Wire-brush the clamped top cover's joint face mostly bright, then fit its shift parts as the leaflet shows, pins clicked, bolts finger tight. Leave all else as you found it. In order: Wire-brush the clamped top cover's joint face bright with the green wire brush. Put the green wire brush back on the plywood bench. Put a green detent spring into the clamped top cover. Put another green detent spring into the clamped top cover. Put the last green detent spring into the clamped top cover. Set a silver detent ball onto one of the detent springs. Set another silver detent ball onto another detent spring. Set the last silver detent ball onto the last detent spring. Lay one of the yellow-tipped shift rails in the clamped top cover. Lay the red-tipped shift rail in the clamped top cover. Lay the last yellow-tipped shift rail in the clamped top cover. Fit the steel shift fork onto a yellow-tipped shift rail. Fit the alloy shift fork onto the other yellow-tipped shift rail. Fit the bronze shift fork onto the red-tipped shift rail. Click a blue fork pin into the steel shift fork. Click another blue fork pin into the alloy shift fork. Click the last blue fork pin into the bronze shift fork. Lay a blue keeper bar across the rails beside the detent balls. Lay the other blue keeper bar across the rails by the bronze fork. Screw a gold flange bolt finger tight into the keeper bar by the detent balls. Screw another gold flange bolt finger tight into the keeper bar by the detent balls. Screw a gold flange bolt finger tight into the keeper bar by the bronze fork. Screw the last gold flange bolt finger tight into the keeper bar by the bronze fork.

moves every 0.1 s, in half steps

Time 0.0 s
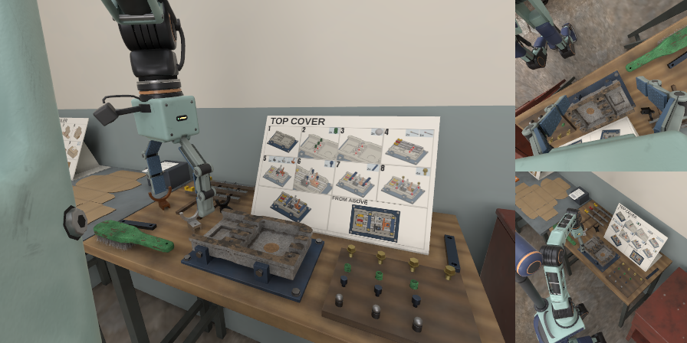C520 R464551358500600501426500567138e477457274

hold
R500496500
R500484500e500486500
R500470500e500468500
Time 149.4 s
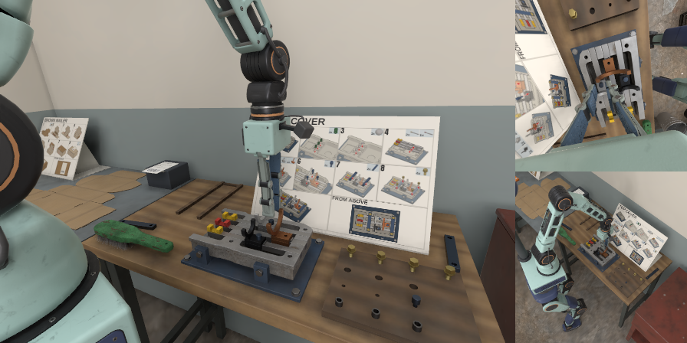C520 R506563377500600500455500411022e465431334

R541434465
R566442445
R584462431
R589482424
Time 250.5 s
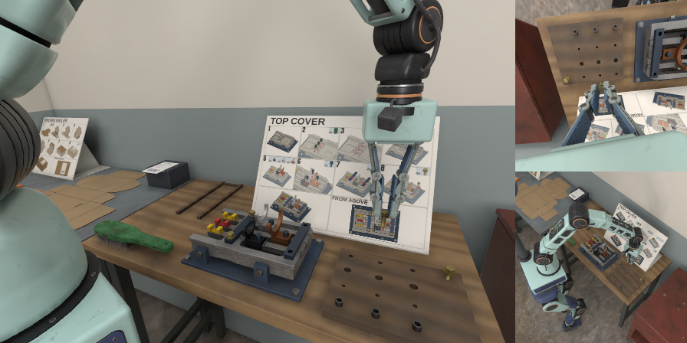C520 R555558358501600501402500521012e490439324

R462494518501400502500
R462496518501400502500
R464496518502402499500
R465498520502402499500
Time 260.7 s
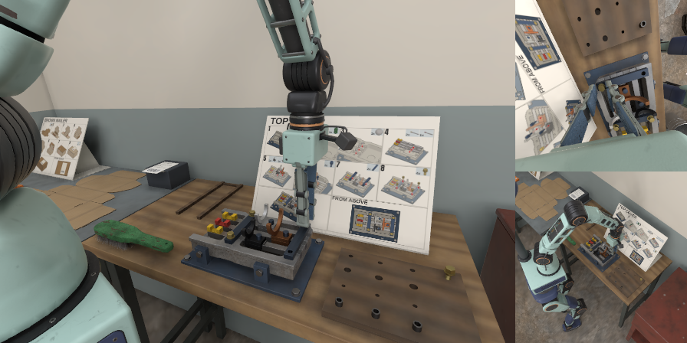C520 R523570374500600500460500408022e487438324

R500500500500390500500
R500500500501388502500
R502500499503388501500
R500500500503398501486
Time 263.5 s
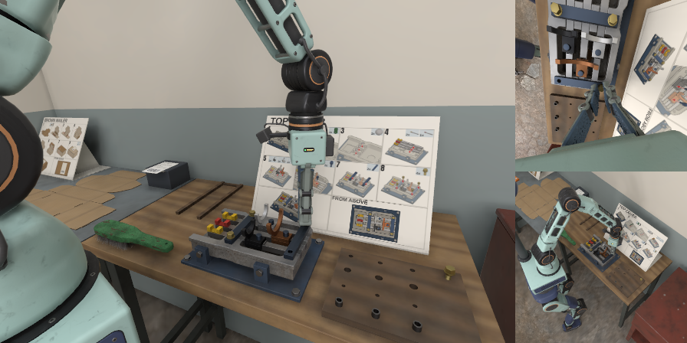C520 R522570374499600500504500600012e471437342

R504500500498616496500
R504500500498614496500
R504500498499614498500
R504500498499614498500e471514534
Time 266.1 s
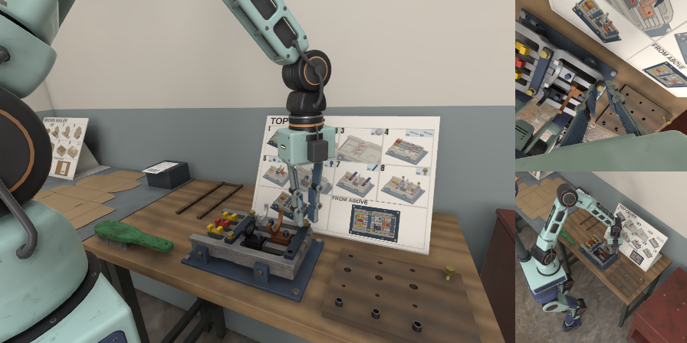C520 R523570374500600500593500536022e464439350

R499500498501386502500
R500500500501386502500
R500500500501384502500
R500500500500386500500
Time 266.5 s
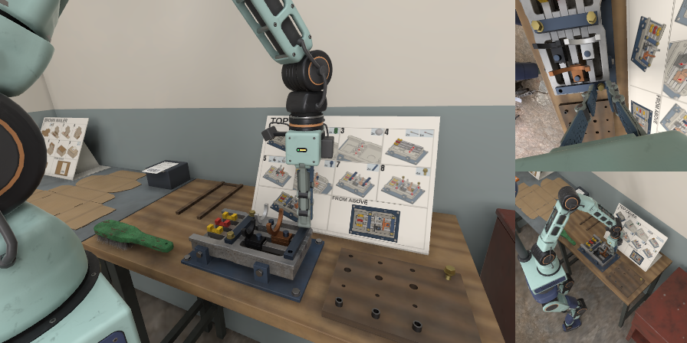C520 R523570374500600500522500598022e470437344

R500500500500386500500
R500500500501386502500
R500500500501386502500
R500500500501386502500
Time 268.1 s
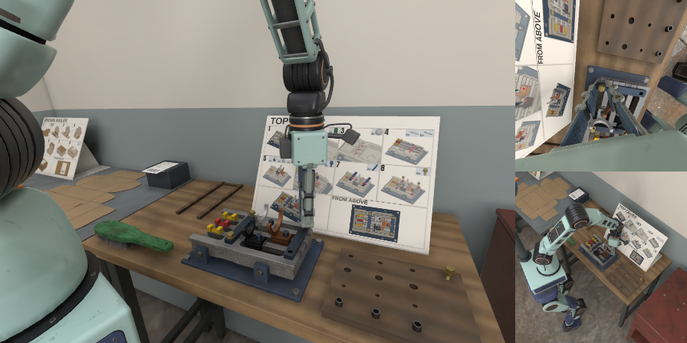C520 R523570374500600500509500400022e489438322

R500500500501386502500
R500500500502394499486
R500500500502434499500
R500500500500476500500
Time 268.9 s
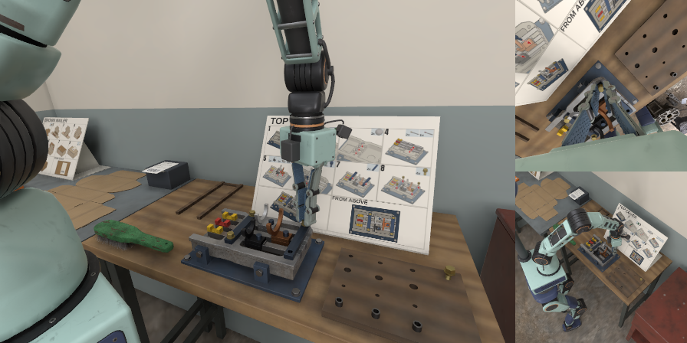C520 R524570374500600500545500411012e493440318

R500500500498612501500
R500500500497614499500
R500500500497616499500
R500500500499614498500
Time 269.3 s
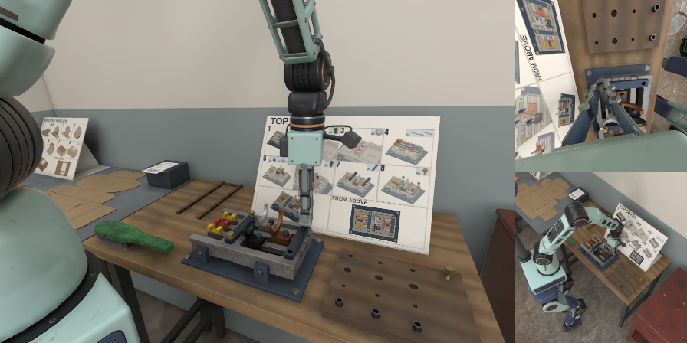C520 R523570373500600500462500408012e488438323

R499500503499614498500
R499500503497614499500
R499500503497614499500
R501500502499614498500
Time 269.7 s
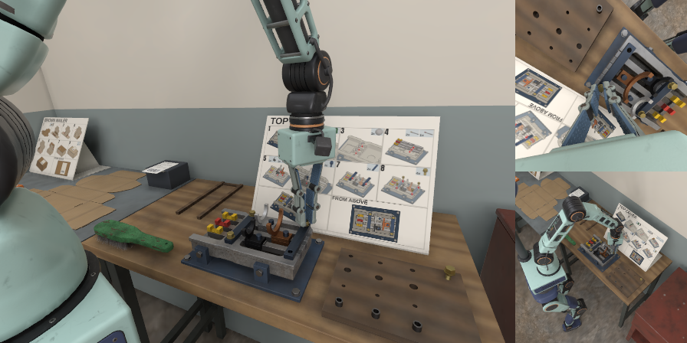C520 R523570373500600499405500469012e483437329

R502500504501612497500
R502500504499614498500
R502500504499614498500
R503500503499614498500
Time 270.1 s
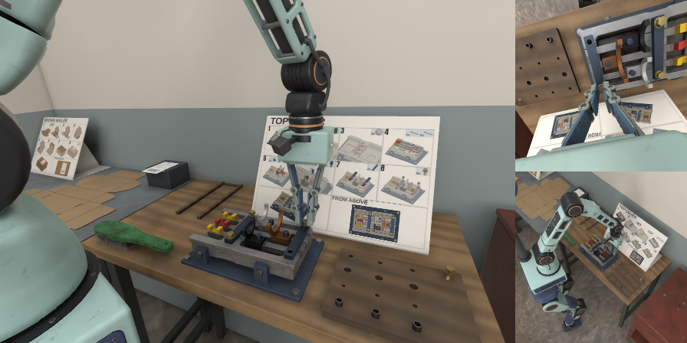C520 R523570373500600499414500552012e478436335

R503500503501616497500
R503500503501616497500
R505500502499614498500
R505500502499614498500
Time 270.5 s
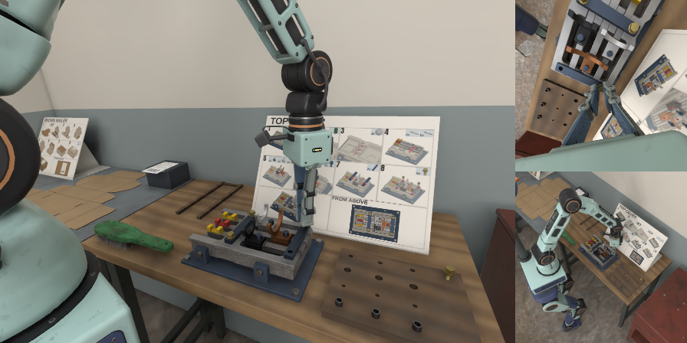C520 R522570374499600500484500599012e473437340

R504500500498614496500
R504500500498614496500
R504500500499614498500
R504500498499616498500
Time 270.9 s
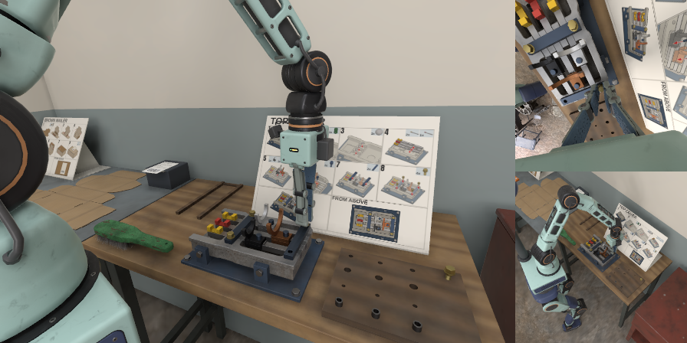C520 R522570374499600500565500576012e468438346

R504500498499614498500
R504498498498614496500
R503498497498614496500
R503498497499614498500
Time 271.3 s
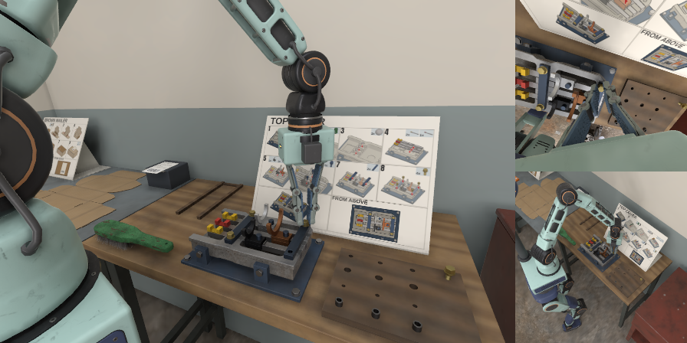C520 R522570374500600501600500500012e462440352

R501498497499614498500
R501498497497614499500
R501498497497614499500
R499498498500606500510
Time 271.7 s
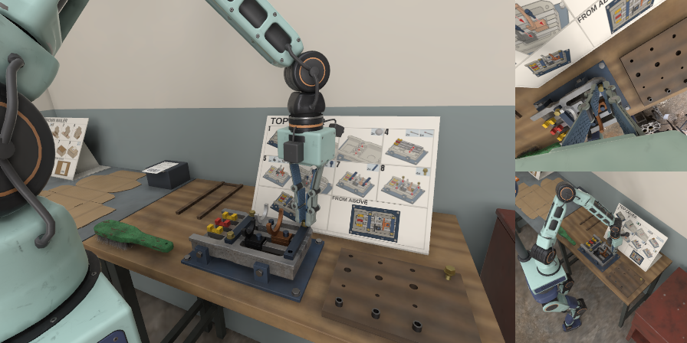C520 R523570374500600500566500425012e457444359

R499498498500568500500
hold
R500502500497502499500
hold
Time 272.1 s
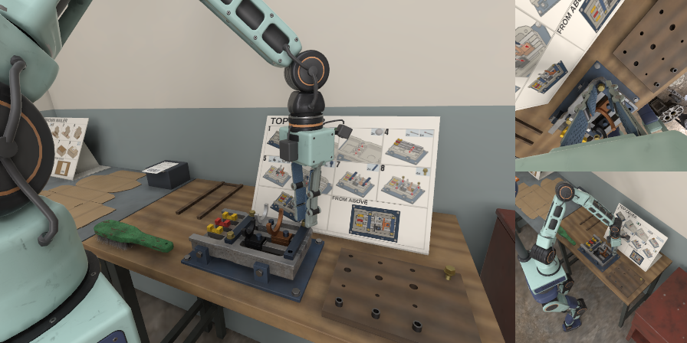C520 R523570374500600500550500413022e455446361

hold
hold
R500500500500454500500
R500500500501406502500
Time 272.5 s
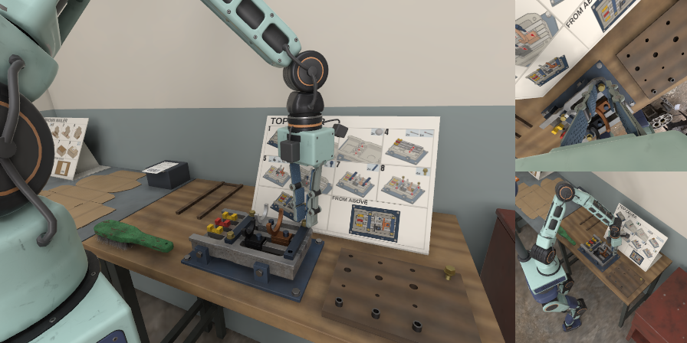C520 R522570374500600500569500428022e455445360

R501500497501390502500
R502500499500388500500
R500500500500386500500
R500500500501386502500
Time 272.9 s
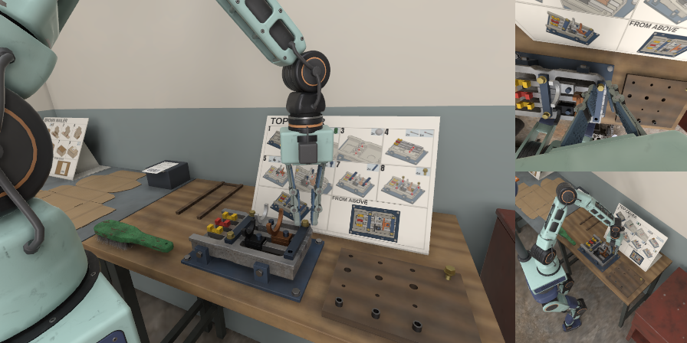C520 R523570374500600500600500505022e461441353

R500500500501386502500
R500500500500386500500
R500500500500384500500
R500500500501384502500
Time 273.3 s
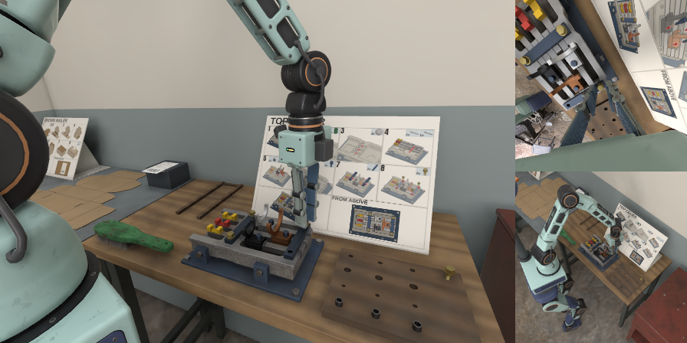C520 R523570374501600500561500579022e467438347

R500500500501386502500
R500500500500386500500
R500500500500388500500
R500500500501386502500
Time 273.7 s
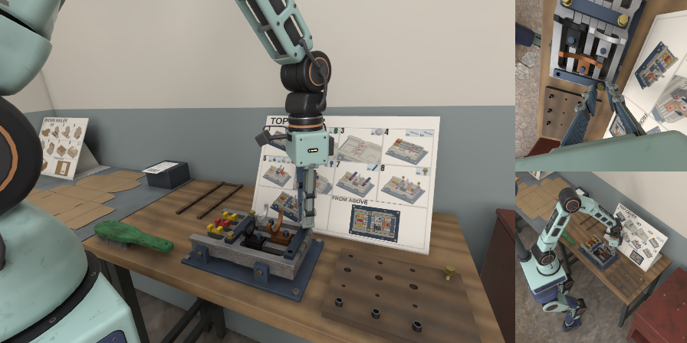C520 R523570374501600500479500598022e472437341

R500500500501386502500
R500500500501386502500
R500500500500386500500
R500500500500388500500
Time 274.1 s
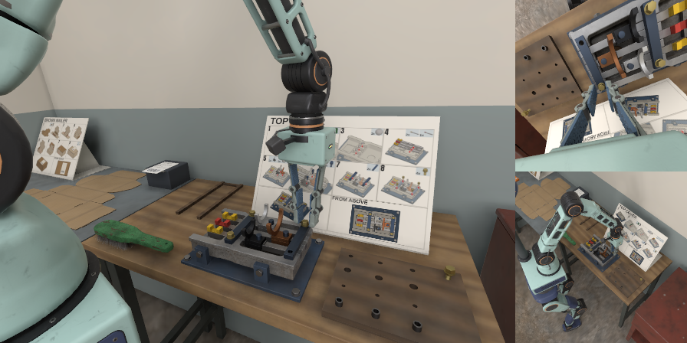C520 R523570374501600500412500548022e477436335

R500500500501386502500
R500500500501386502500e520502481
R500502500500386500500
R498502501500386500500
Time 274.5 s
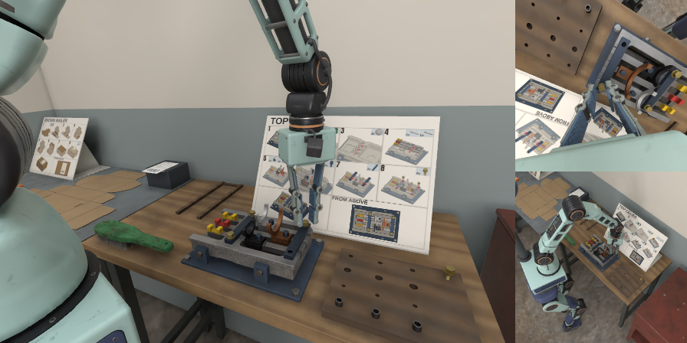C520 R523570374500600500403500474022e482437330

R500500500501386502500
R502500499501388502500
R502500499503386501500
R500500500503386501500
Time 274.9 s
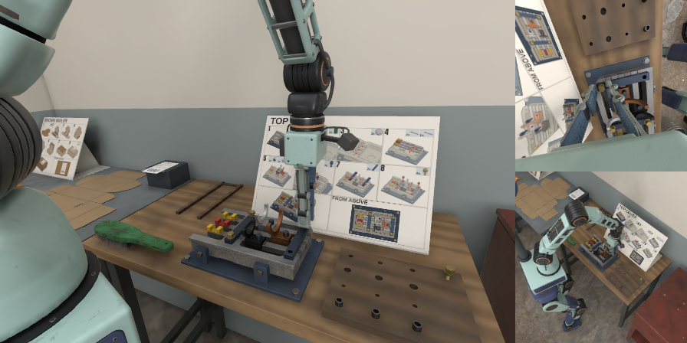C520 R524570374500600500467500406022e487438325

R500500500500386500500
R500500500500386500500
R501500502503386501500
R500500500503392501478
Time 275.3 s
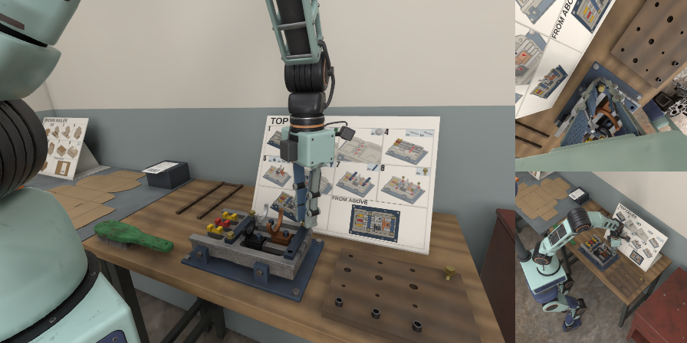C520 R524570374500600500550500413022e493440318

R500500500500436500500
R500500500500478500500
hold
R502500499500500500500
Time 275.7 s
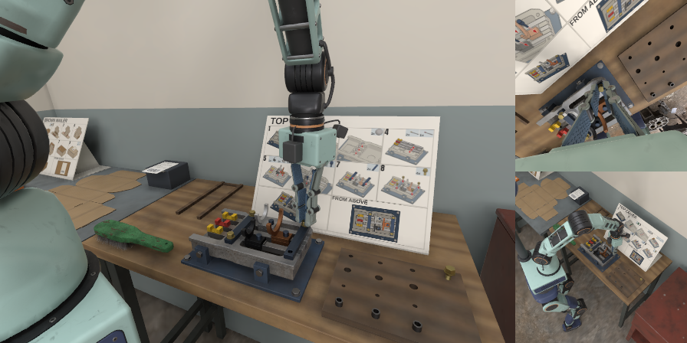C520 R523570374500600500566500425012e495441316

hold
hold
hold
R502500499500546500500
R502500499500590500500
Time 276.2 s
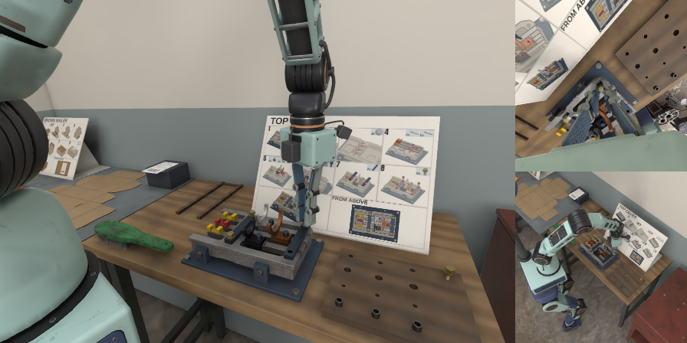C520 R524570374500600500547500412012e494441317

R500500500497606499500
R500500500497608499500
R500500500497606499500
R500500500499608498500
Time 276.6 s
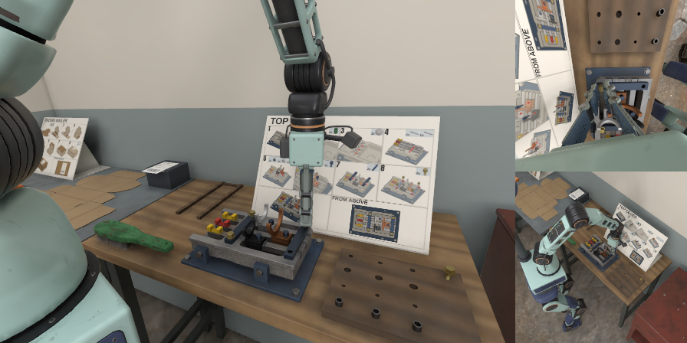C520 R523570373500600500469500405012e489438323

R500500500499606498500
R501500502497606499500
R501500502497608499500
R501500502499606498500
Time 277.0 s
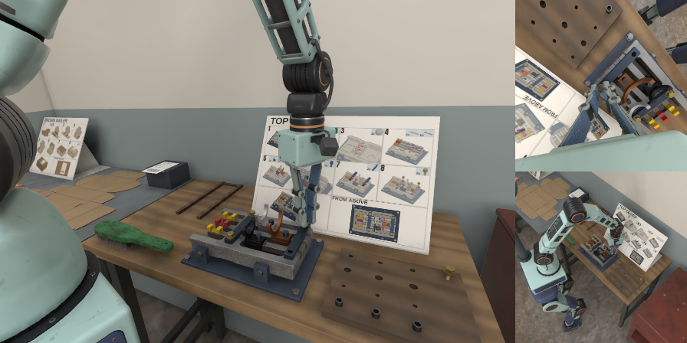C520 R523570373500600500410500457012e484437328

R502500504499604498500
R502500504499606498500
R502500504499608498500
R502500504501608497500
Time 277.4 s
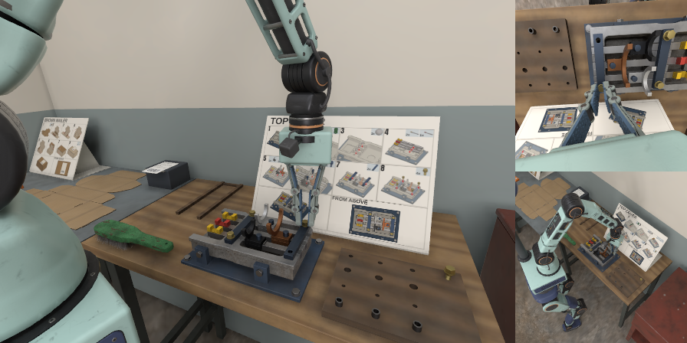C520 R523570373500600500406500535012e479437333

R503500503499606498500
R503500503499604498500
R503500503499606498500
R505500502501606497500
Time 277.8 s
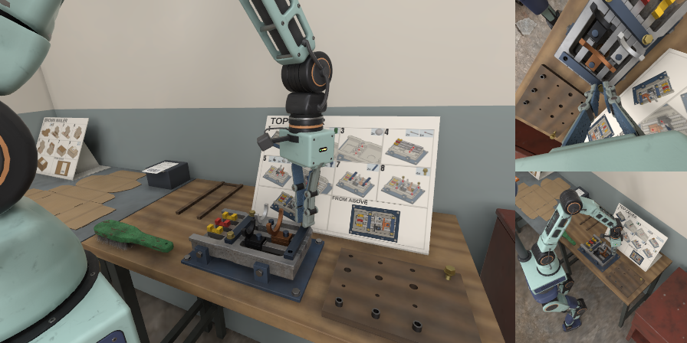C520 R522571374499600500460500591012e475437338

R505500502499608498500
R504500500498608496500
R504500500498606496500
R504500500499606498500
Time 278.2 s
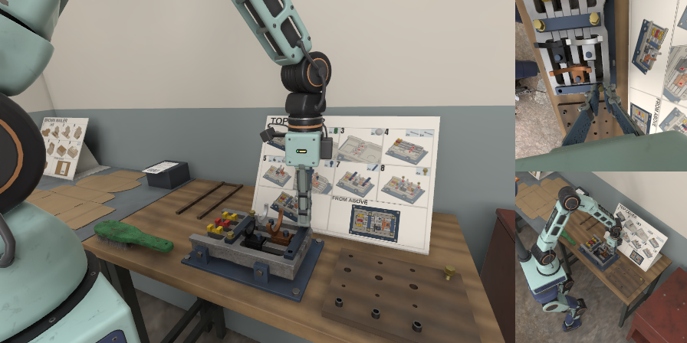C520 R522571374499600500538500592012e470437344

R506500498499606498500
R504500498499606498500
R504500498498606496500
R503498497497606497500
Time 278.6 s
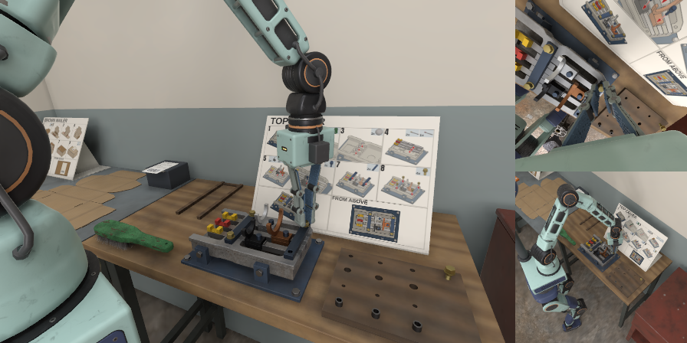C520 R522571374500600500593500537012e465439349

R503498497497608499500
R503498497499608498500
R503498497499606498500
R501498497499600498500
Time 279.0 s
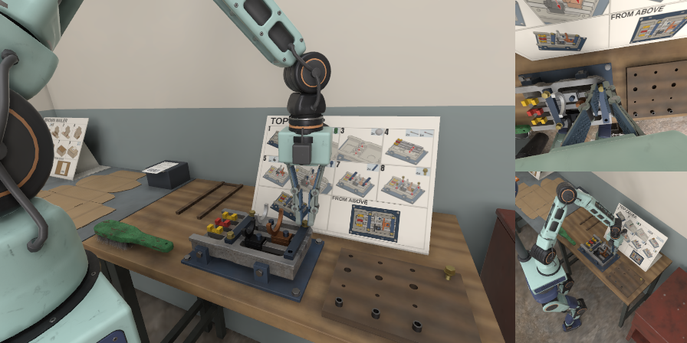C520 R523571374500600501591500459012e460442355

R501498497497574499500e474516526
R501498497497544499500
R501498497499530498500
R501498497500528500500
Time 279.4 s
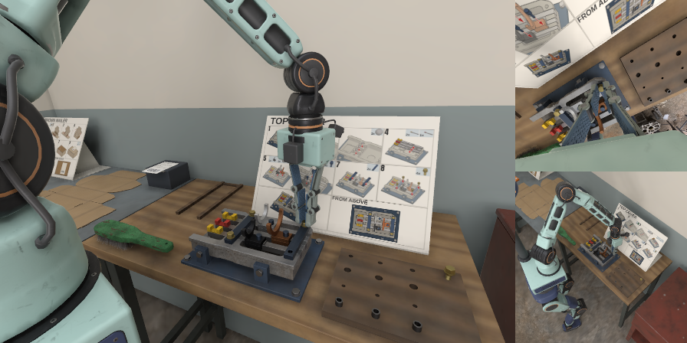C520 R523571374500600500572500430012e457444359

R499498498500528500500
R499498498500526500500
R499498498500526500500
R499498498498526501500
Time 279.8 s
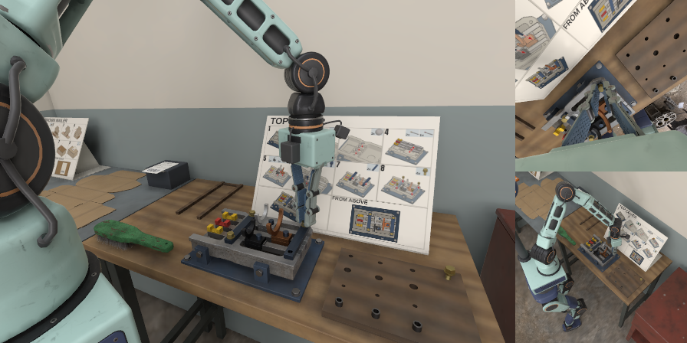C520 R523571374500600501559500419012e455445360

R499498498498522501500
R500500500500492500500
hold
hold
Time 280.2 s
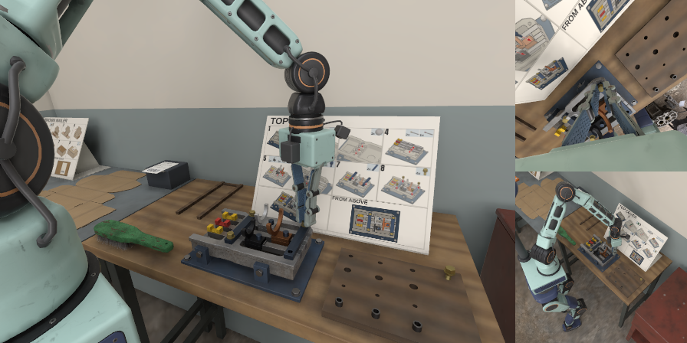C520 R523571374500600500557500418012e455446361

hold
hold
R500500500500500500510
hold
hold
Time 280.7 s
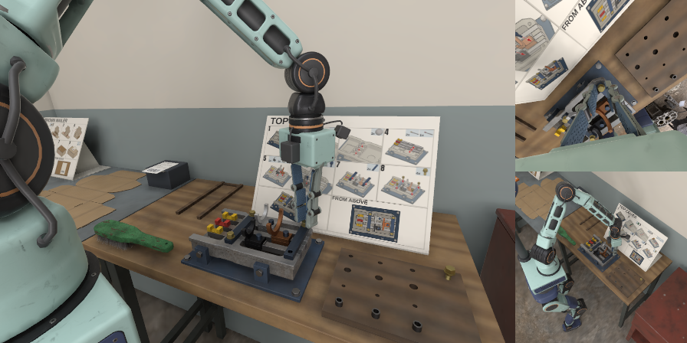C520 R523571374500600500557500418022e455446361

hold
hold
hold
R500484500
R505470496500496500500
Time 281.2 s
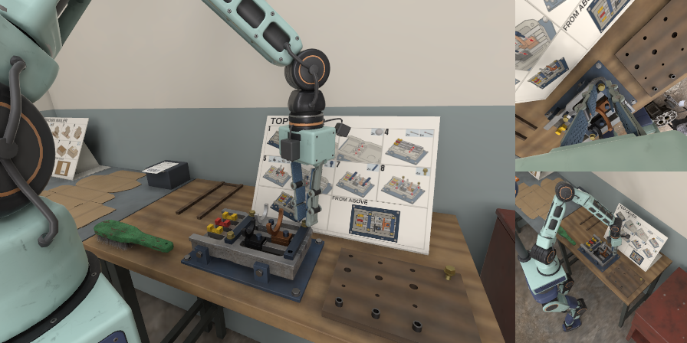C520 R523569374500600500557500418022e455445360

R529468485500474500500
R552476475500448500500
R572488465500424500500
R579496461500406500500
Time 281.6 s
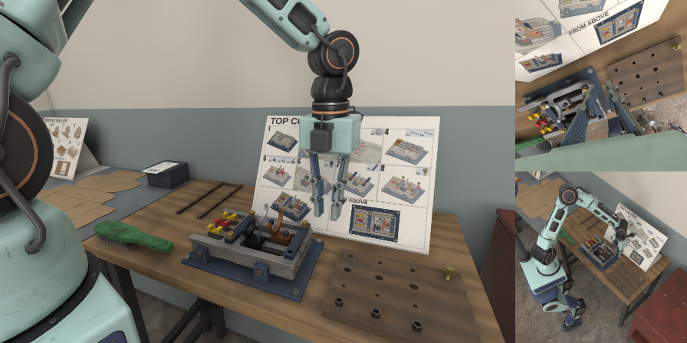C520 R535564368500600500587500451022e462443355

R579500461501400502500
R574500464500398500500
R570500465502400499500
R568500466502398499500
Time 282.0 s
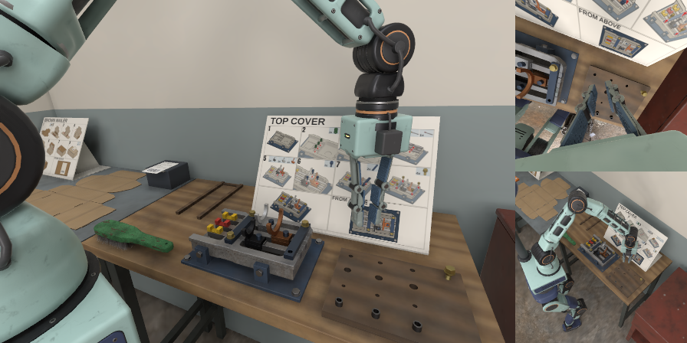C520 R551564360500600500597500524022e478445348

R568502466502398499500
R569502468502398499500
R572500465500400500500
R574504464500400500500
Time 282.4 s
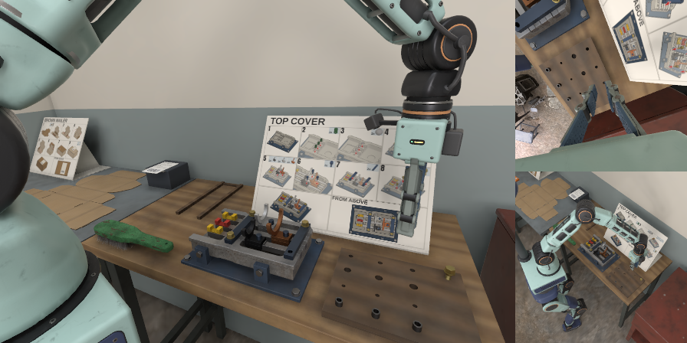C520 R567564352499600500553500585022e491448340

R574514464502404499500
R572524465502412499500
R556536474501436497500
R534544483501460497500
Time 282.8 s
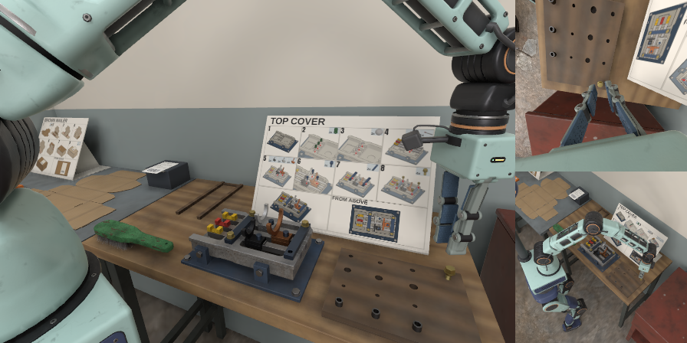C520 R580571345500600500499500600022e504457332

R517540493501480497500
R506530499
R500516500500500500500
hold
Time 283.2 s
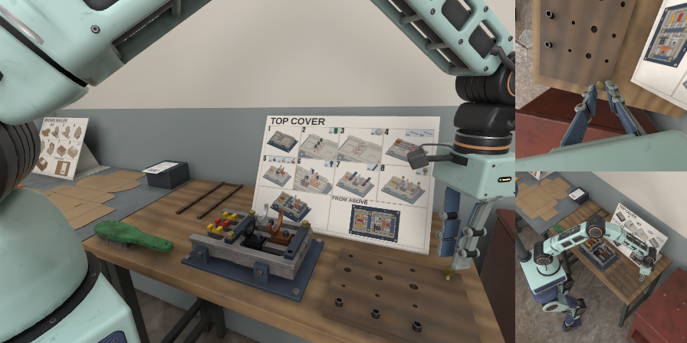C520 R582576345500600500493500600022e508461332

hold
hold
R497510499500502500500
R499520498500504500500
R499524498
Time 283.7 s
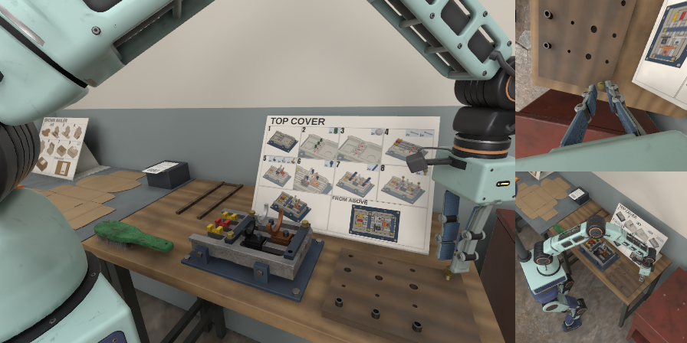C520 R581578345500600500495500600022e508462332

R500520500
R500512500
hold
hold
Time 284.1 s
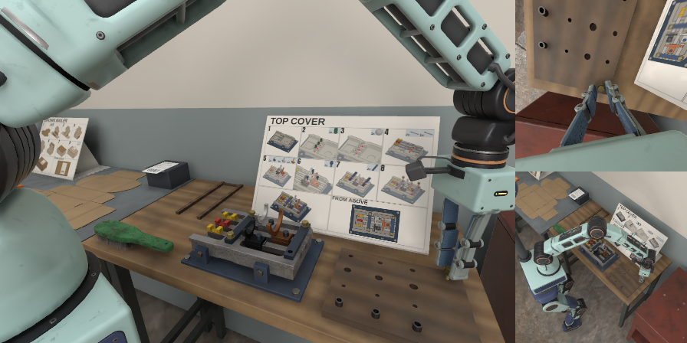C520 R581581345500600500495500600022e509463332

R500500500499500498486
hold
R498498501500500500500
hold
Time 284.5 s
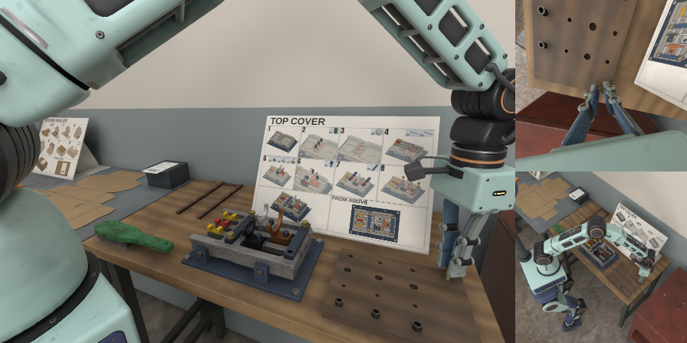C520 R581581345501600500495500600012e509463332

R500500500
R500500500500500500495
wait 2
R500486500
R500472500
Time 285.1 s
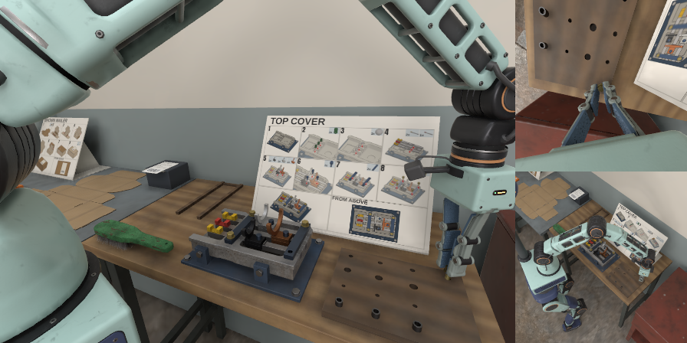C520 R581580345500600500495500600012e508462332

R500458500
R497454499500496500500
R487444501500478500500
R473438503501454502500
